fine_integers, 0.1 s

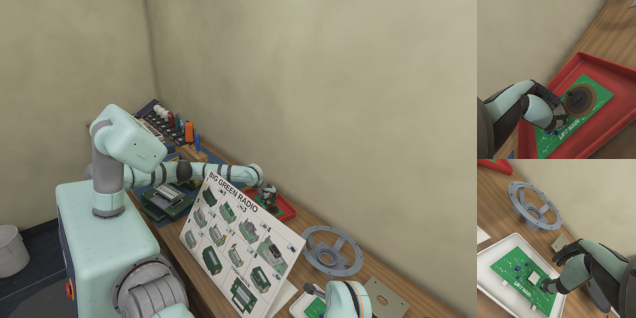R 466 -450 93, 0 -1 -100, 100 0 0, 38, tips 13 14 105, 18 64 105, 4 65 105. L 683 19 20, 0 1 -100, -98 20 0, 17, tips 13 -24 104, 18 -53 106, 3 -54 105. Base. Camera 32 -508 738, 56 65 -51, 77 -64 4
46634,-45020,9273,22165,22226,-119,3793,1261,1393,10454,1769,6414,10542,384,6476,10509,68334,1882,1999,-19831,24248,59,1653,1286,-2450,10437,1782,-5337,10552,313,-5389,10503,0,0,0

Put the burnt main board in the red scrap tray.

46607,-45007,9274,22167,22227,-116,3823,1271,1362,10481,1773,6432,10544,386,6493,10514,68310,1868,1696,-19824,24248,46,158,1496,-4458,9730,1715,-3938,10060,385,-4598,10182,2,-5,0
